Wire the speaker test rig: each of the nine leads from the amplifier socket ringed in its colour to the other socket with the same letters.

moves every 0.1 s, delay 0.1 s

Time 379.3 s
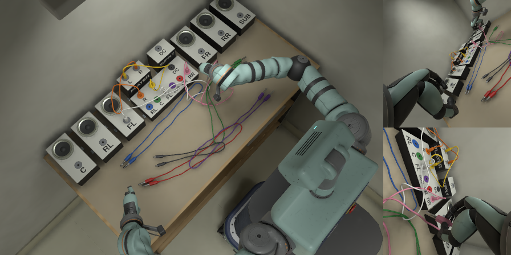C571 R519820424526588539417501555003t515528591i515549592m505537553e597796412 L453800295492596525529526408013t514478590i514443591m505463562e504752204

R525502547511496494500
R525501547510496494500
R523501547510496494500
R520501546511496495500
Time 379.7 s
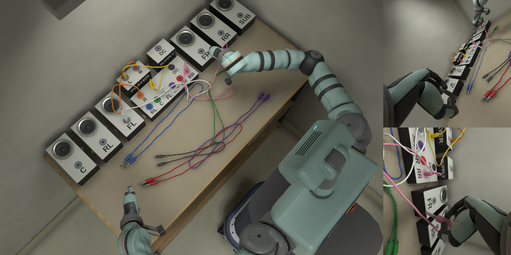C571 R529821445532578553413501550003t515528591i515549592m505537553e609795417 L453800295492596525529526408013t514478590i514443591m505463562e504752204

R515502544510496495500
R508503541509496496500
R501503538508497497500
R496503536507497497500t503523485i505478484
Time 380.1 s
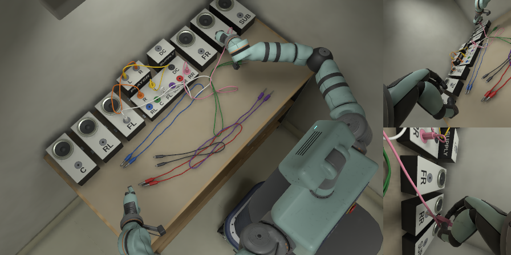C571 R535822466534567566411501545003t515528591i515549592m505537553e615794418 L453800295492596525529526408013t514478590i514443591m505463562e504752204

R494504531506497497500
R495506525505498498500
R496509516
R498510508502499500500t503524484i505478482
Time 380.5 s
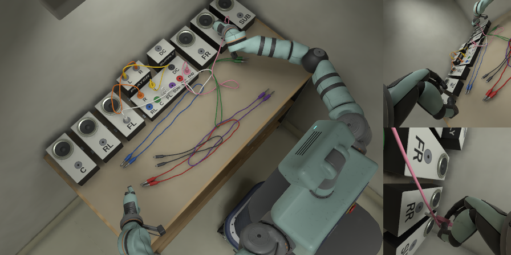C571 R533824480534559573409501542003t514527591i515548593m505537553e610794417 L453800295492597525529526408013t514478590i514443591m505463562e504752204

R500505502t503523486i505479484
Rt503519489i504482487m500501499
R501499499t502514492i503485491
Rt502513493i503487492
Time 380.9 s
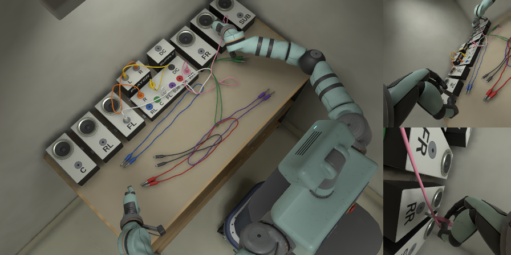C571 R533827483534557575409501541002t514528591i515548593m505538552e609795417 L453800295492597525529526408013t514478590i514443591m505463562e504752204

hold
R501501500m500500501
R501503500
hold
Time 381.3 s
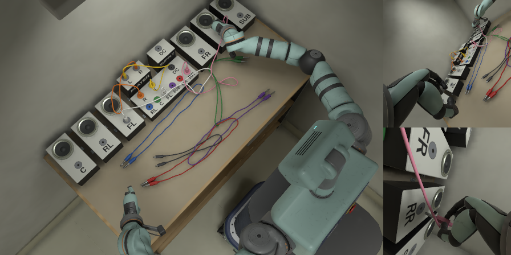C571 R532828483534558574409501541003t515527591i515548593m505538552e608795417 L453800295492597525529526408013t514478590i514443591m505463562e504752204

hold
hold
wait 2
R501500498
R499501496
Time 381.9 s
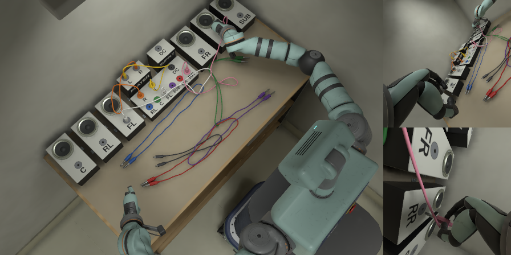C571 R532829483534558574409501541003t515527591i515548593m505538553e608796417 L453800295492597525529526408013t514478590i514443591m505463562e504752204

R499502496
R499504496e496500499
R500504498
R501503499
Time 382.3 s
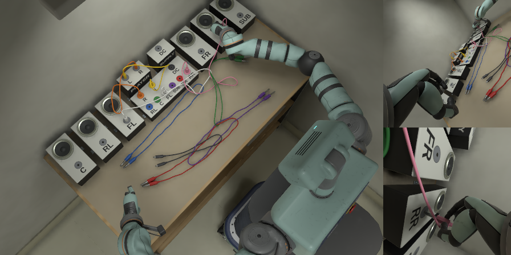C571 R531831481534557574409501541003t515527591i515548593m505538553e608796416 L453800295492597525529526408013t514478590i514443591m505463562e504752204

hold
hold
hold
hold
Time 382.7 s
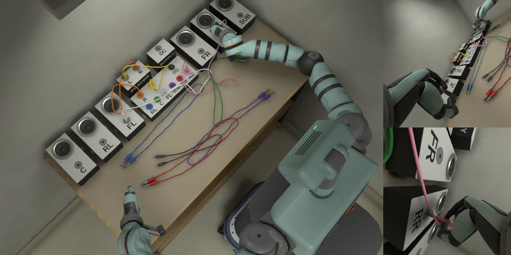C571 R531832481534557575409501541003t515527591i515548593m505538553e608796416 L453800295492597525529526408013t514478590i514443591m505463562e504752204

hold
R502501500
R502504500
R502506500
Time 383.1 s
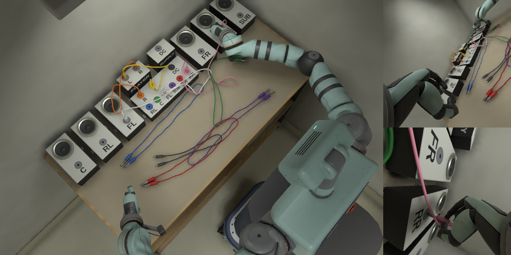C571 R531832481534557575409501541003t515527591i515548593m505538553e608797416 L453800295492597525529526408013t514478590i514443591m505463562e504752204

R502507500
R502507500t502515492i504485490
R502508500t502517490i504483488
Rt503519489i505481487
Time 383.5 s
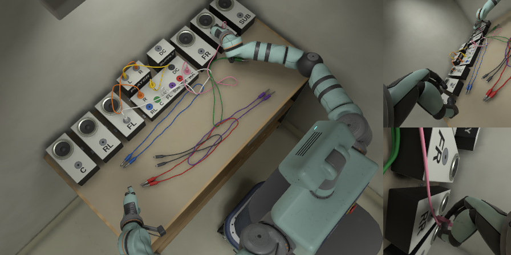C571 R531835481534557575409500541003t514528591i515548593m505538553e607798416 L453800295492596525529526408013t514478590i514443591m505463562e504752204

Rt503521487i505479484
R502502500t504523485i506477482
Rt504524484i506477481
hold
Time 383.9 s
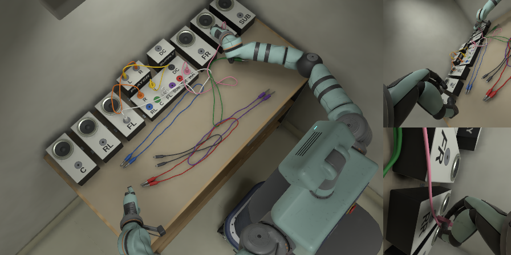C571 R531836481534557575409500541003t514528591i515548593m505538553e607798416 L453800295492596525529526408013t514478590i514443591m505463562e504752204

hold
R502500500t504522486i505479483m500499501
R502499499500500500500t502513493i503488491m500499504
R502498499t501501498i500501497m500499506
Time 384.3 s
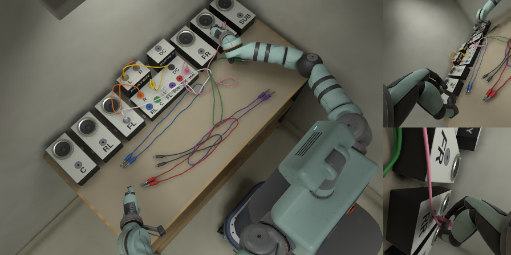C571 R531836481534557575409500541003t514528591i515548593m505538553e607798416 L453800295492596525529526408013t514478590i514443591m505463562e504752204

Rt501496499i500506498m500498507
R502495500i500507499m500500502
R503491501t500495501i499506500m500500502
R503489501t500498500i500502500m500501503
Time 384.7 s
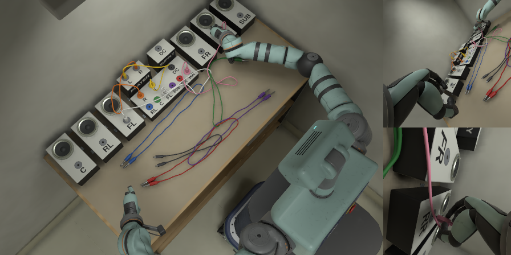C571 R532835481534557575409500541006t515526590i515553591m505536559e608798416 L453800295492597525529526408013t514478590i514443591m505463562e504752204

R503490501
R502493501t500501500i500499500
Rm500500501
hold
